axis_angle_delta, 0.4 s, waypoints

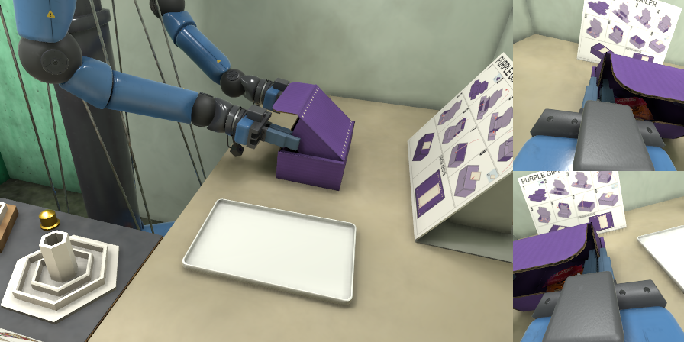R 446 -76 96, 99 -7 -15, -7 -100 -3, 7. L 458 122 96, 99 -5 -15, -5 -100 3, 10. Base. Camera 546 -811 483, -20 82 -54, 96 26 4

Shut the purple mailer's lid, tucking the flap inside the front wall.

right position: -0.9 0.1 0.1; rotation: 0.19 0.98 0.10 0.2; gripper: 6.0
left position: -0.8 0.2 0.0; rotation: -0.09 0.71 0.70 0.5; gripper: 6.0
base: 0.0 0.0 0.0
